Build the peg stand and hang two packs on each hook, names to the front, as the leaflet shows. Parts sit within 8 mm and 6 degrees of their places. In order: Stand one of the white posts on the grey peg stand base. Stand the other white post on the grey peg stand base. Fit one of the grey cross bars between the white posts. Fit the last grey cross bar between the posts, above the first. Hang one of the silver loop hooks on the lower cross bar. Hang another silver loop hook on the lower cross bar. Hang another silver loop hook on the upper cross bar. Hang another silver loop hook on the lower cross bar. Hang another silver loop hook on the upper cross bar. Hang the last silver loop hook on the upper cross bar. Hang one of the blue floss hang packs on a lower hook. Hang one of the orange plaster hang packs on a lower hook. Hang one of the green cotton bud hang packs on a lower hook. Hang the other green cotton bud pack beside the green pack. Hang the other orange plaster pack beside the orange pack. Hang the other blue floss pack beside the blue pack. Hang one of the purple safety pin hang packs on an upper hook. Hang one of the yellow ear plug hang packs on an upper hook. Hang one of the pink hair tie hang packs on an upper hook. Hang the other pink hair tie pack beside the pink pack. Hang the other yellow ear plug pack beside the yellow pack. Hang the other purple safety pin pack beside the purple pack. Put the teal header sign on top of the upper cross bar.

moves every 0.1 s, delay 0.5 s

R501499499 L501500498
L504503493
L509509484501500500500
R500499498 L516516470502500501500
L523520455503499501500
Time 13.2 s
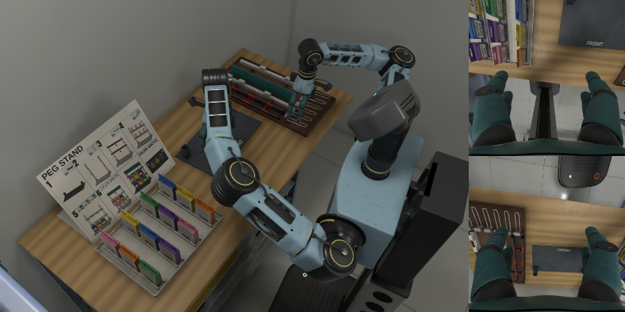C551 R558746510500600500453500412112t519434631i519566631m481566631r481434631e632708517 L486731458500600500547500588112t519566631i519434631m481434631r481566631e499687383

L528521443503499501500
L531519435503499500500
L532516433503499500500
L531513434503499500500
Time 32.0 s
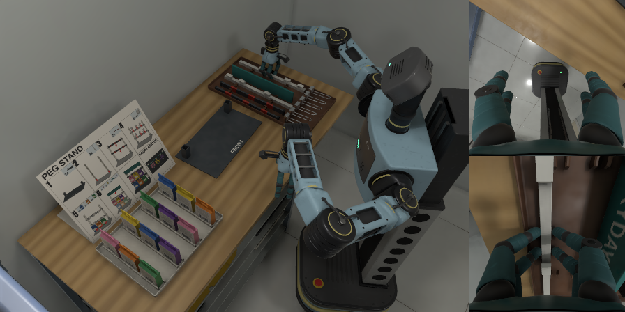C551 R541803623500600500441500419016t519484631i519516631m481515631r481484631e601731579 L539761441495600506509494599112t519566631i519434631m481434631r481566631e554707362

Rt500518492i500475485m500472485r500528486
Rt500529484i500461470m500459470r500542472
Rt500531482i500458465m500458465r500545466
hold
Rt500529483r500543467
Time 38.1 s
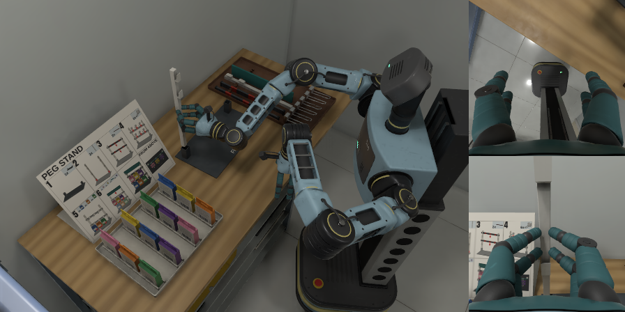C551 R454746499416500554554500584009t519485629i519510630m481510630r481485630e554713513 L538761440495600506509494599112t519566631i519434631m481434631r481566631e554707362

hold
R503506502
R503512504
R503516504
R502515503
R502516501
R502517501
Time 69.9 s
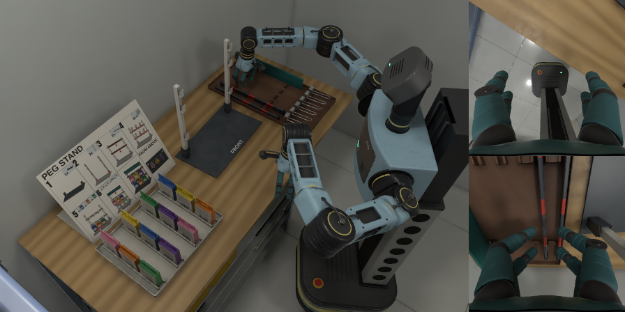C551 R509784588496600505442502419030t519477631i519523631m481523631r481477631e587726573 L538761441495600506509494599112t519566631i519434631m481434631r481566631e554707362

hold
hold
R502509498t500502499i500497499m500496499r500503499
R502518498500501500500t500510497i500486496m500485495r500514496
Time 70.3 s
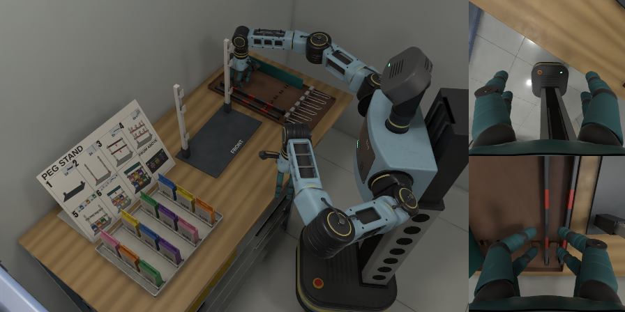C551 R506788592500600500444500417030t519477631i519523631m481523631r481477631e579728568 L539761441495600506509494599112t519566631i519434631m481434631r481566631e554707362

R502525498t500503499i500495499m500494498r500504499
R501525498t500510497i500485495m500484494r500515495
R501522498t500497502i500505502m500506502r500496502
R501520499m500507503
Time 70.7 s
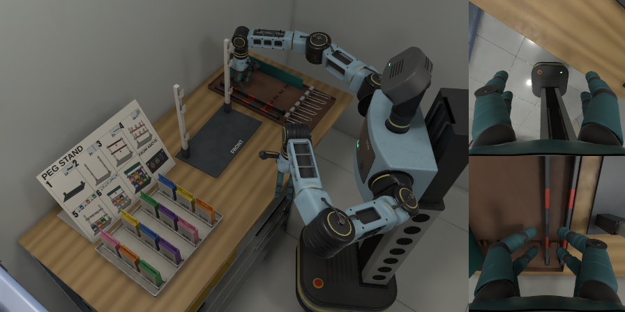C551 R506789592500600500444500417030t519477631i519523631m481523631r481477631e579728568 L538761441495600506509494599112t519566631i519434631m481434631r481566631e554707362

R501517499
R501515499
R502510499r500498501
hold
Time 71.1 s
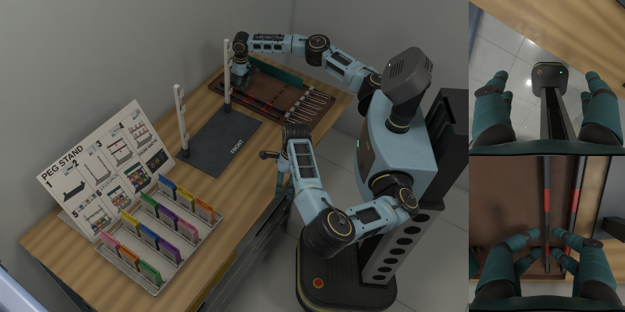C551 R506797592500600500443500418010t519485629i519512628m481511627r481487628e578732567 L538761441495600506509494599112t519566631i519434631m481434631r481566631e554707362

R501501499
hold
hold
hold
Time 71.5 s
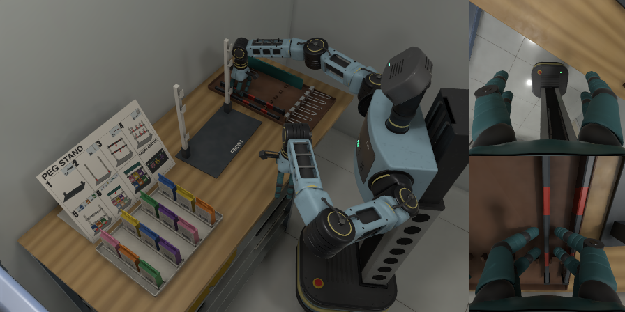C551 R506802592500600500443500418023t519480631i519519631m481519631r481481631e577734567 L538761441495600506509494599112t519566631i519434631m481434631r481566631e554707362

Rt500505500i500496500m500495500r500505500
hold
Rt500505500i500496500m500495500r500505500
Rt500505500i500496500m500495500r500505500
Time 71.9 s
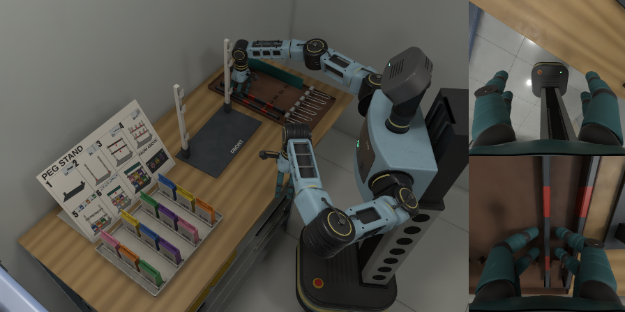C551 R506804592500600500443500418023t519480631i519520631m481520631r481480631e577735567 L539761441495600506509494599112t519566631i519434631m481434631r481566631e554707362

Rt500505500i500496500m500495500r500505500
Rt500505500i500496500m500495500r500505500
Rt500505500i500496500m500495500r500505500
Rt499500500i500496500m500497500r500505500
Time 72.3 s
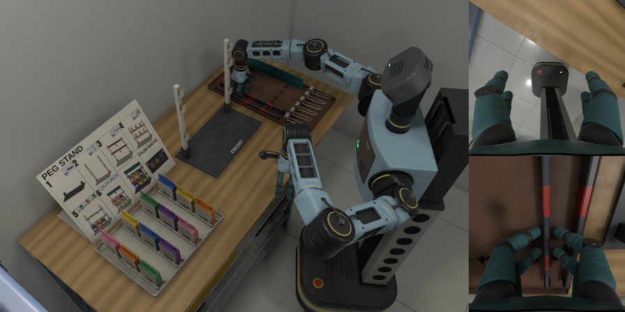C551 R506804592500600500443500418016t519484631i519517631m481516631r481484631e577735567 L538761441495600506509494599112t519566631i519434631m481434631r481566631e554707362

Ri500496501m500500499r500501500
Rt500507497i500492497m500490496r500509496
Rt500521489i500475485m500472483r500527483
Rt500530481i500461470m500459469r500541468
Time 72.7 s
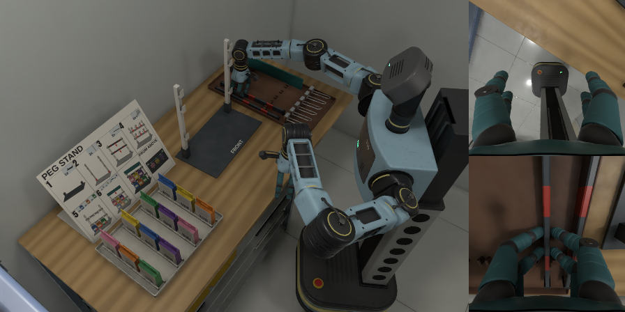C551 R506804592500600500443500418007t519489631i519513631m481511631r481489631e577735567 L538761441495600506509494599112t519566631i519434631m481434631r481566631e554707362

Rt500532478i500458464m500456463r500543463
Rt500530479i500459464m500457463
hold
hold
hold
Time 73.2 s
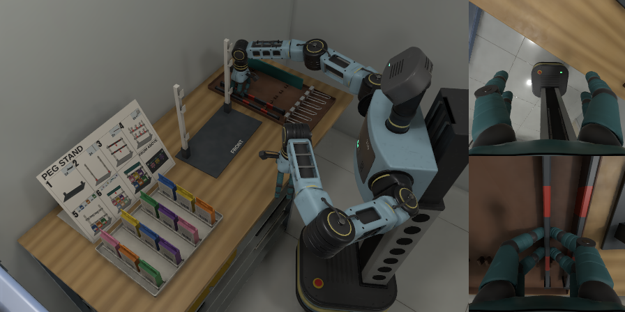C551 R506804592500600500443500418001t518492630i519510631m481509631r481492631e577735567 L538761441495600506509494599112t519566631i519434631m481434631r481566631e554707362

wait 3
R502494499
R502487499
R501477499
R501469498
R509462500501496498500e506483504
R523456504502488495500e516478510
R539457499502477491500
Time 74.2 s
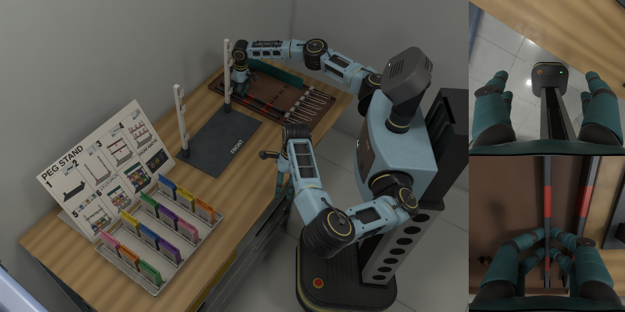C551 R506803592500600500443500418001t518492630i519509631m481509631r481492630e578734567 L538761441495600506509494599112t519566631i519434631m481434631r481566631e554707362

R551465484502467488500
R553476465500460488500
R548487449498455489500
R537496438496454491500
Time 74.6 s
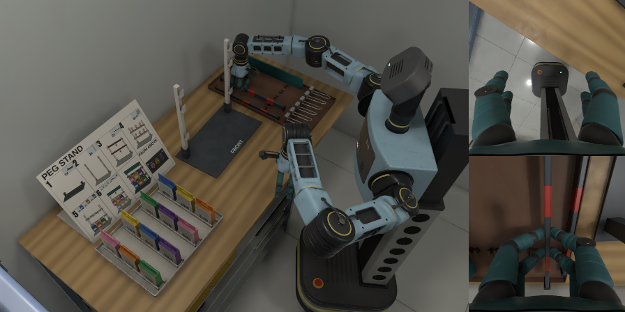C551 R506795592500600500444500417001t518492630i519509631m481509631r481492630e579731568 L538761441495600506509494599112t519566631i519434631m481434631r481566631e554707362

R525502433494454493500
R514506437494458496500
R505507448494466498500t501529480i500459463e494499498
R501506464495477499500e492496497
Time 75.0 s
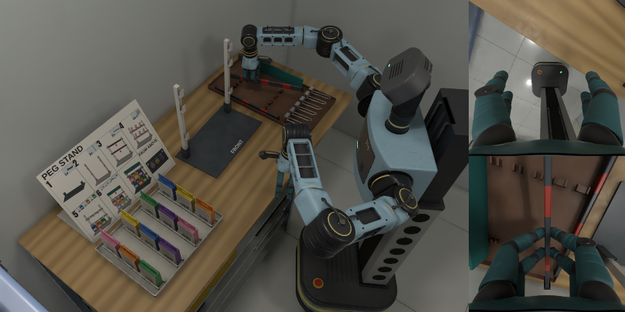C551 R522783587510599505479507403001t518492630i519509631m481509631r481492630e595726577 L539761441495600506509494599112t519566631i519434631m481434631r481566631e554707362

R500503480497487499500e492497497
hold
hold
R501499498499500500500
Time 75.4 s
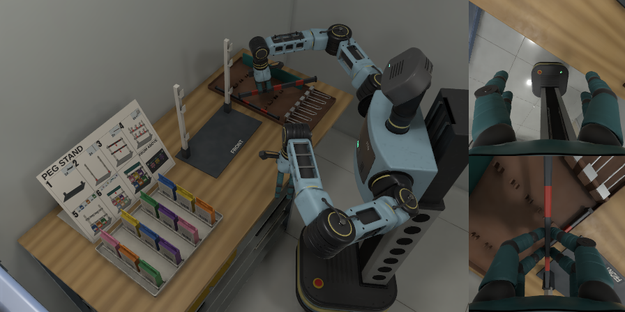C551 R530783569513599507524504403001t518492630i519509631m481509631r481492630e598726578 L538761441495600506509494599112t519566631i519434631m481434631r481566631e554707362

hold
R501499499
R501498499 L501499499
R501494499e498495499 L501496499e499496500
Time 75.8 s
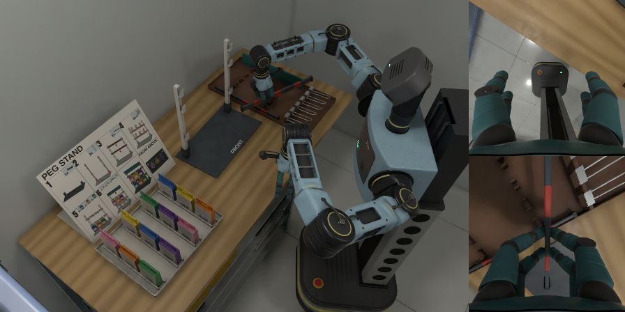C551 R530785560513599506544500410001t519492630i519509630m481509631r481492631e597726577 L538761441495600506509494599112t519566631i519434631m481434631r481566631e554707362

R501488499e498489499 L501489499e499489500
R501479499e498480499 L501480499e499481500
R501472499e498474499 L501472499e500474500
R501465499e498470499 L501466499e501471501
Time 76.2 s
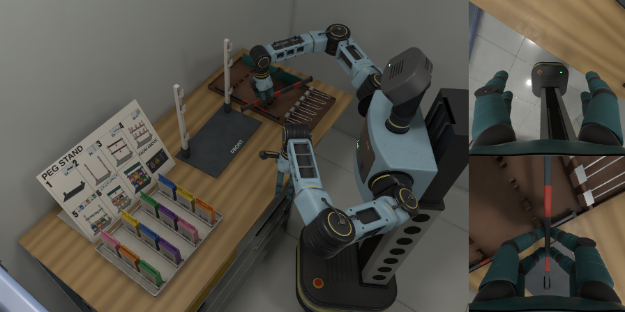C551 R530785560513599505544499410001t519492630i519509630m481509631r481492631e597726577 L538761441495600506509494599112t519566631i519434631m481434631r481566631e554707362

R501467499e498472499 L501468499e500472501
R501468499e498472499 L501470499e500473500
R501471499e498473499 L501472499e500474500
R501474499e498474499 L501475499e500475500
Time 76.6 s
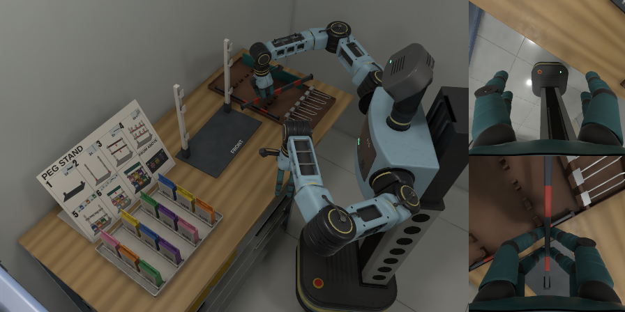C551 R530781560513599505544499410001t519492630i519509630m481509631r481492631e597723577 L538757441495600506509494599112t519566631i519434631m481434631r481566631e554704362

R501475499t500529481i500458462e498476499 L501476498e500476500
R501476499e498476499 L501477498e499476500
R501473499e498474499 L501474499e499474500
R501473499e498472499 L501473499e499474501
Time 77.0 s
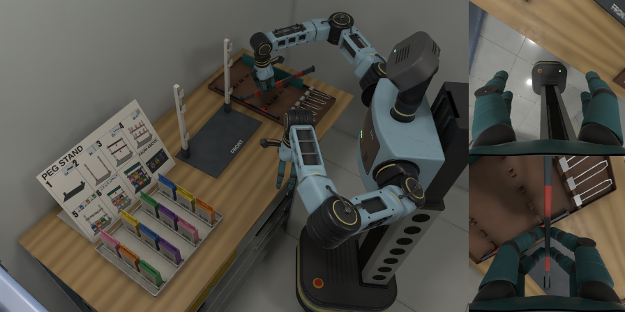C551 R530769560513599505544499410001t519492630i519509630m481509631r481492631e597711577 L538745441495600506509494599112t519566631i519434631m481434631r481566631e554693362

R501475499e498474499 L501476499e499475501
R501482499e497479499 L501483499e499480500
hold
R501496499 L501497499
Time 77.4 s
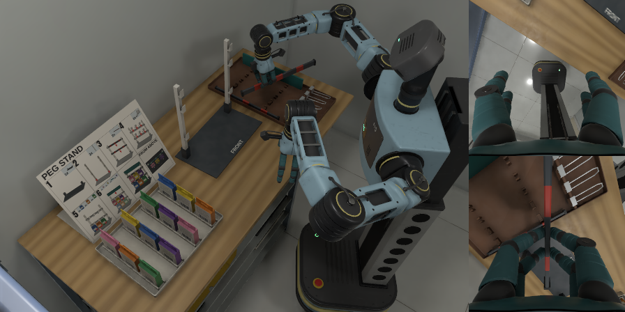C551 R530762560513599505544499410001t519492630i519509630m481509631r481492631e597705577 L538738441495600506509494599112t519566631i519434631m481434631r481566631e554686362

hold
hold
hold
hold
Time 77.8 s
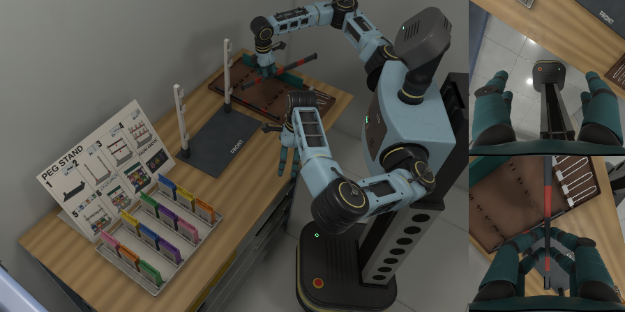C551 R530755560513599505544499410001t519492630i519509630m481509631r481492631e597696577 L538731441495600506509494599112t519566631i519434631m481434631r481566631e554677362

B504507500
B510519500
B518532501
B524542501
B528549501
B528550501
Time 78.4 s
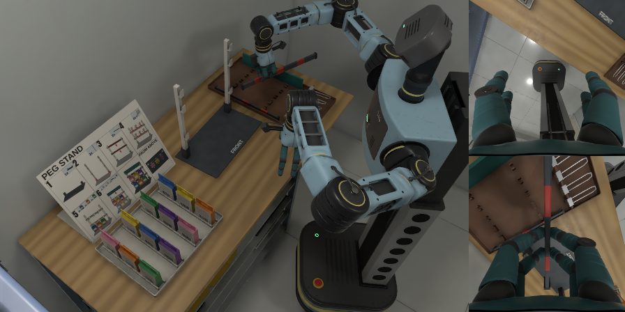C551 R530755560513599505544499410001t519492630i519509630m481509631r481492631e597696577 L538731441495600506509494599112t519566631i519434631m481434631r481566631e554677362

B525545501
B520536501
R504499503500500500500t500528482i500458461m500458464 B513523500
B506510500
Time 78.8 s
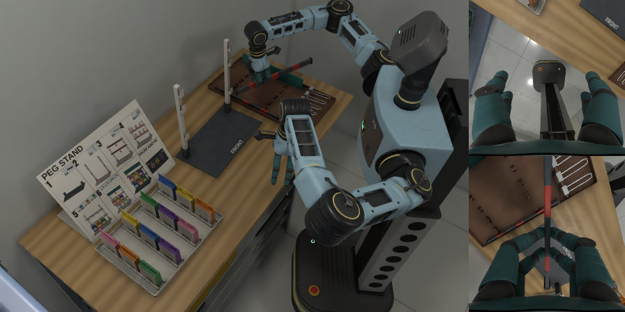C551 R520755547513599505544499410001t519492630i519509630m481509631r481492631e585696561 L529731427495600506508494599112t519566631i519434631m481434631r481566631e543677345

hold
hold
hold
hold
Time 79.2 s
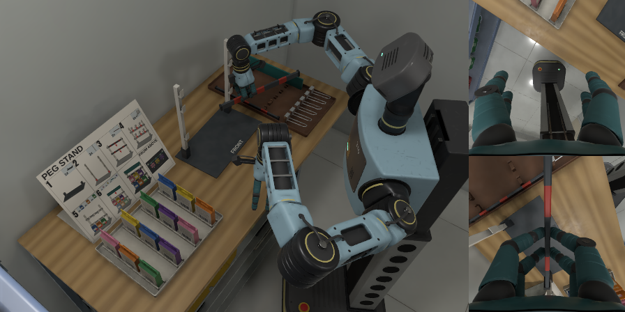C551 R508755529513599506544499410001t519492630i519509630m481509631r481492631e575696547 L517731410495600507508494599112t519566631i519434631m481434631r481566631e533677331

hold
hold
hold
hold
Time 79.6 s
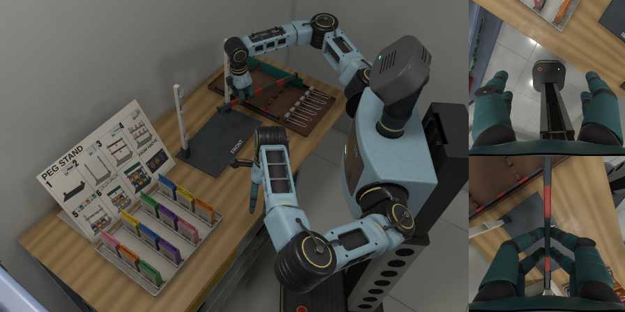C551 R508755529513599505544499410001t519492630i519509630m481509631r481492630e574696546 L517731410495600506508495600112t519566631i519434631m481434631r481566631e532677331

hold
hold
R500499496500499500500
R494503487499491501500
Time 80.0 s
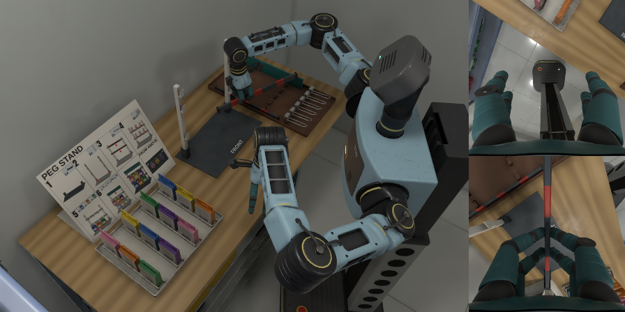C551 R507755529513599506544499410001t519492630i519509630m481509631r481492630e574696546 L516731409495600506508494600112t519566631i519434631m481434631r481566631e532677331

R484507476497482502500
R466512467496473504500
R450516463495469505500
R436517468495470506500
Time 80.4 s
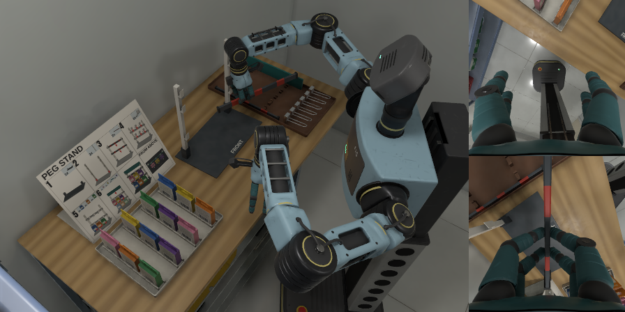C551 R507755529513599505544499410001t519492630i519509630m481509631r481492630e574696546 L517731410495600506508494600112t519566631i519434631m481434631r481566631e532677331

R430516476495473507500e448505464
R437513486497480506500i499458460r499542463e453506463
R450509492498486506500
R470504496
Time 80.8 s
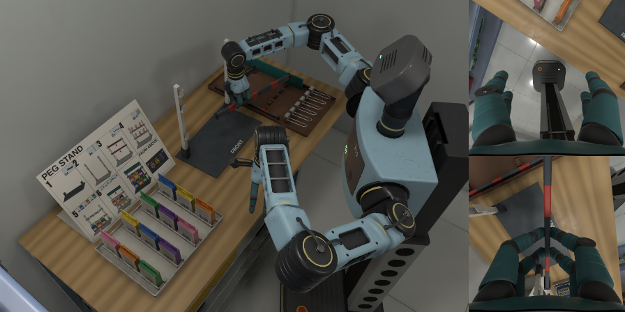C551 R501758522509599504562498421001t519492630i519509630m481509631r481492630e566696542 L517731410495600506508494600112t519566631i519434631m481434631r481566631e532677331

hold
hold
hold
hold
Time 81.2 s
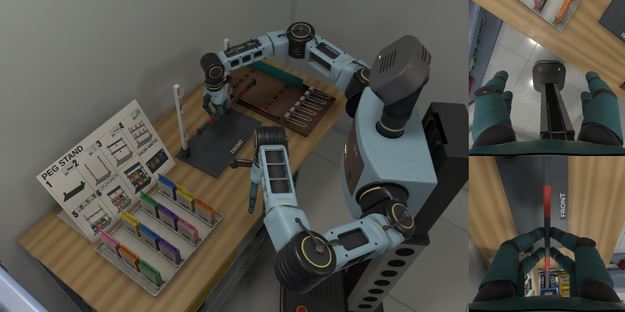C551 R481763514504600501580497441001t519492630i519509630m481509631r481492630e553697533 L516731409495600506508494600112t519566631i519434631m481434631r481566631e532677331

hold
R493499507501500500500
R487500514502500499500
R484503516
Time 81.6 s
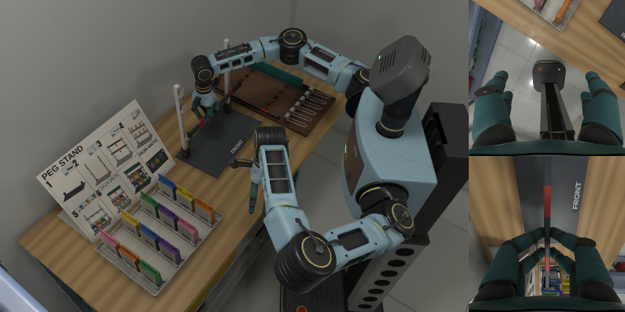C551 R473765513501600500584499446001t519492630i519509630m481509631r481492630e548699529 L517731409495600506508494600112t519566631i519434631m481434631r481566631e532677331

R487507513502500498500
R492511508
R497514504
R500517501
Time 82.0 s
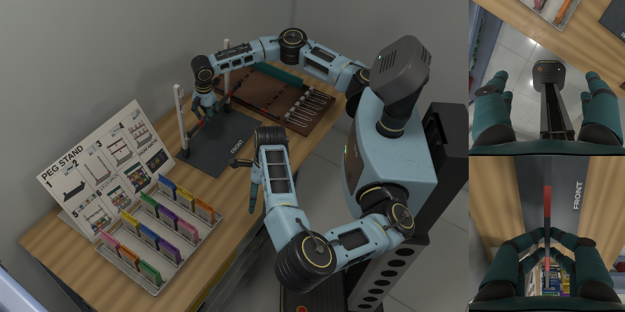C551 R472765515500600500584500446001t519492630i519509630m481509631r481492630e546699527 L517731409495600506508494600112t519566631i519434631m481434631r481566631e532677331

R502519500
R501517500
hold
R500513501502500499500t500531478i500460465m500457463r500541464
